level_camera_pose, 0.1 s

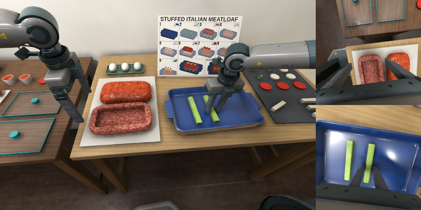R 245 519 416, 0 100 0, 99 0 12, 34. L -264 402 348, 0 100 0, -11 0 99, 128. Base. Head -9 49. Camera 544, 0 76 65, 100 0 0
R561630354500600500599500512034 L434601337500600500489500599128 B500500500 E500500

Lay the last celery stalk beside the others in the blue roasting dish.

R562626354
